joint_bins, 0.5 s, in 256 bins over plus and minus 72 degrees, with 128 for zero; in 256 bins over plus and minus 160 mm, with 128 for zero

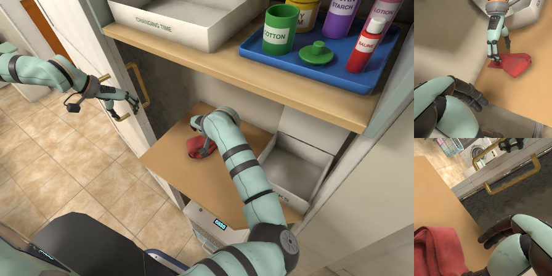R joints 49 39 -41 92 84 -63 -13, 547 -77 942, 26 7 -96, 32 94 16, 46, tips 13 10 104, 17 69 106, 4 69 105. L joints 85 72 -81 120 86 -54 50, 464 138 1034, 0 0 -100, -76 65 0, 42, tips 12 -12 105, 17 -67 105, 3 -67 105. Torso joints 293. Base. Camera 153 -346 1511, 53 33 -78, 44 -89 -9

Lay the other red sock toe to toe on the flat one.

115 115 133 149 68 103 216 147 128 128 128 128 128 128 128 128 128 128 128 128 128 128 128 128 134 128 128 128 128 128 128 128 128 128 129 128 128 128
